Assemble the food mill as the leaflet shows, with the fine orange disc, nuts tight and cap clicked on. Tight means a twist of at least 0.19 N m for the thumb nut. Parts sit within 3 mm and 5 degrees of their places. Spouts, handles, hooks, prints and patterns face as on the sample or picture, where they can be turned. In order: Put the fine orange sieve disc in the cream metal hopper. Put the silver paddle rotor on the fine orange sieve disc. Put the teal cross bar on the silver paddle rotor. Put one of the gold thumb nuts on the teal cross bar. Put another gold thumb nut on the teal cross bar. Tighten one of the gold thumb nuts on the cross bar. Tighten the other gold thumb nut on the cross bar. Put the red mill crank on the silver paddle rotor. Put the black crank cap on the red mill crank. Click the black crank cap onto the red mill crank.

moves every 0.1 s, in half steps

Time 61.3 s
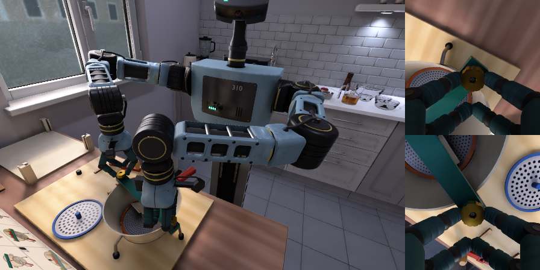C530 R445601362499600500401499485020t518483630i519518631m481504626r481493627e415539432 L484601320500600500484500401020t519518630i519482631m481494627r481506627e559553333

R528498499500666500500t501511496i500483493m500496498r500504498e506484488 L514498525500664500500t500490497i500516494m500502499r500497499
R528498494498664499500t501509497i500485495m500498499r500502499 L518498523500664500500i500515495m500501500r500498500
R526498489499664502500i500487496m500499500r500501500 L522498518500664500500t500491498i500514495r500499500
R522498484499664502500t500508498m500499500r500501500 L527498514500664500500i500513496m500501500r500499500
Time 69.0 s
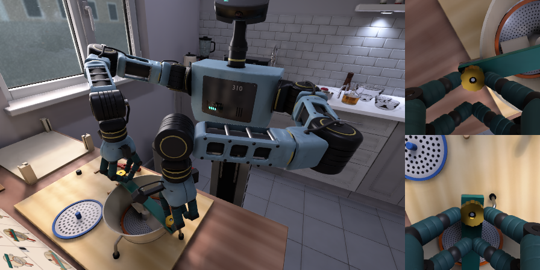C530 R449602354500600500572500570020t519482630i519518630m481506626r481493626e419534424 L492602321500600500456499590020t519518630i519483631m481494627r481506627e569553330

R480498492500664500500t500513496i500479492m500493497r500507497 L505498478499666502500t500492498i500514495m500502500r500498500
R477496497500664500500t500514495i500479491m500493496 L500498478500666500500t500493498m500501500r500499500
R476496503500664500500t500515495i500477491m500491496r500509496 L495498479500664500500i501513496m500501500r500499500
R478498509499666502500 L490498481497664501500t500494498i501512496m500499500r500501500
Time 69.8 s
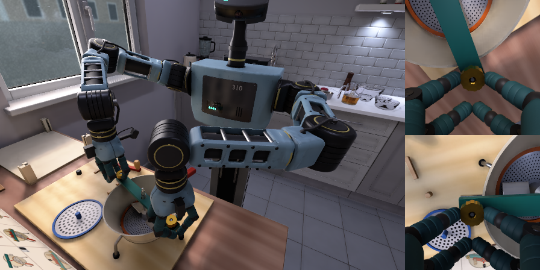C530 R442601354500600500570500428022t518481631i519519631m481506627r481493627e419530426 L490601315500600501590500543023t519519631i519481631m481492628r481508628e566552331

R514498494500416500500t500495500i500504500m500505500r500495500 L515500510500416500500t500505500i500496500m500495500r500505500
R522498491500368500500m500504500r500496500 L519500516500368500500t500506500i500495500m500488502r500512502
R526498493500346500500t500499500 L519500521500346500500t500502500m500488502r500512502
R528500499500338500500m500509502r500492502e504510484 L515498523500338500500t500501500m500490502r500511502
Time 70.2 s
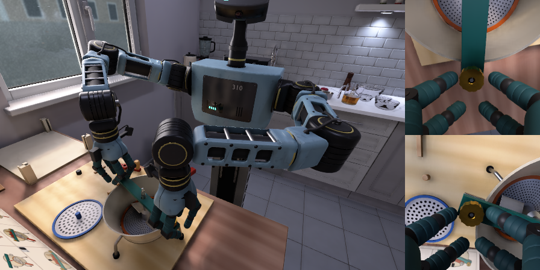C530 R444601353500600500597500474030t518476631i519523631m481511627r481488627e419532424 L492602317500600500556500583033t519525631i519476631m481483629r481517629e568552330

R528498503500336500500t501500500i500501500m500511503r500490503 L509498527500334500500m500493502r500507502
R527498509500334500500t500499500i500502500m500511503r500490503 L501498528500334500500
R524498515500334500500r500493502 L497498528500334500500
R519498519500334500500m500505502 L492498525501334498500
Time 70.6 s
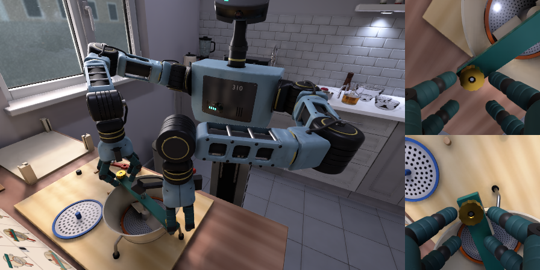C530 R448601354500600500581500558032t518476631i519524631m481521630r481478630e419533423 L493601321500600500471500596034t519525631i519475631m481476631r481524631e569553330

R515500523500334500500m500503501r500497501e493510510 L488500523503334499500i500501500r500501500
R511498526500334500500e493506514 L482500518502334501500
R506498528500334500500 L479500514500334500500
R501498528500336500500 L478498509500334500500
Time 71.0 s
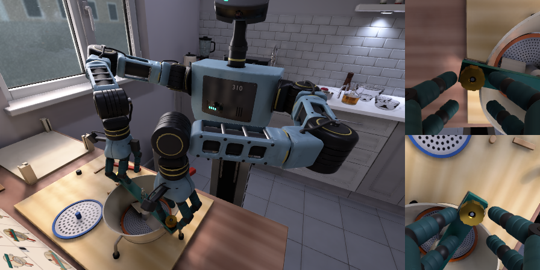C530 R450601357500600500507500600033t518476631i519525631m481524631r481476631e418535426 L490602323500600500408499538033t519525631i519476631m481476631r481524631e566553330

R495500527500336500500 L476498503500334500500
R490500524500336500500 L477498497500334500500
R485500521500334500500e490514520 L480498492500334500500
R481498515500334500500e493508519 L482498486500334500500
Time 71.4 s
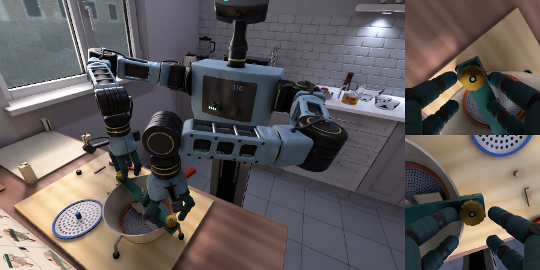C530 R449601361500600500427500569033t518476631i519525631m481524631r481476631e416538429 L486601323500600500412500452033t519525631i519476631m481476631r481525631e562553332

R480498512501334498500 L486498484500334500500
R478498507501334498500 L490500479500334500500
R477498502500334500500 L496500478500334500500
R478500495500334500500e497510501 L501500476500334500500
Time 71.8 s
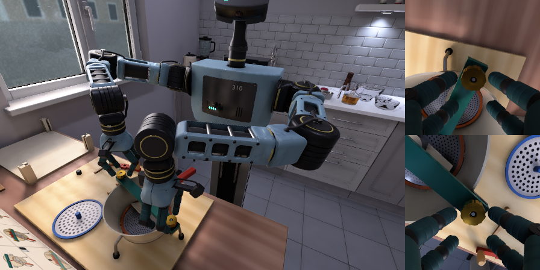C530 R445601362500600500401500487033t518476631i519525631m481524631r481476631e415539432 L484601320500600500481500402033t519525631i519476631m481476631r481525631e559553333

R479498489500334500500e500504496 L507500474500336500500
R483498485500334500500 L512498477500336500500
R488498480500334500500 L517498480500334500500
R492498476500334500500 L524498483500334500500
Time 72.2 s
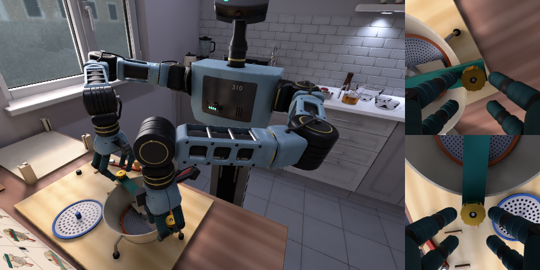C530 R442601360500600500447500415033t518476631i519525631m481524631r481476631e415540431 L485601316500600500564500423033t519525631i519476631m481476631r481525631e560553333

R497498476500342500500 L524498488500342500500
R500500482500384500500 L520498492500384500500
R503498490500432500500e504498488 L513498497500432500500
hold
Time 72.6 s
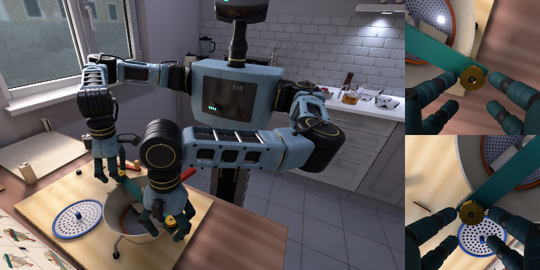C530 R441601356500600501514501401033t518476631i519525631m481524631r481476631e415542429 L488601314500600500598500482033t519525631i519476631m481476631r481525631e562554332

hold
hold
hold
R501500503497502501500t500504500i500495500m500495500r500505500 L502500501502502501500t500496500i500506500m500505500r500495500
